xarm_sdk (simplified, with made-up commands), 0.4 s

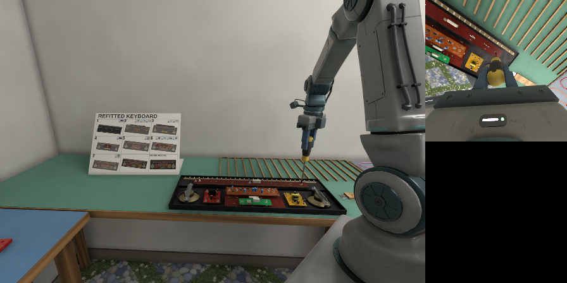R 365 -308 192, 1 -1 -100, -12 -99 1, 32. Base. Camera 45 465 445, 71 -63 -30, -66 -75 1
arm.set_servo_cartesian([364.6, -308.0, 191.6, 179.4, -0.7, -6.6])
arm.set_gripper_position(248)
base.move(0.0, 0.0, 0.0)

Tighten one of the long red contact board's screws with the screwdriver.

arm.set_servo_cartesian([366.2, -306.8, 188.5, 180.3, -0.5, -63.9])
arm.set_gripper_position(173)
